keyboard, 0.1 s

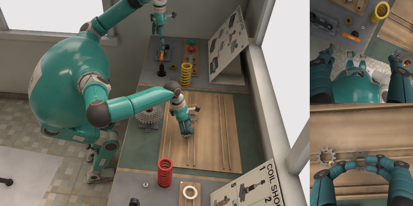R 151 922 782, 36 93 -6, -12 -1 -99, 17, tips 0 -18 128, 12 15 130, -12 16 130. L 19 708 1177, 0 100 0, 22 0 -98, 126, tips 0 75 145, 12 -74 147, -12 -74 147. Base. Camera 958, 0 70 72, 100 0 0

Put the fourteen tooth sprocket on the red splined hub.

R> a3 f2 s4 k1
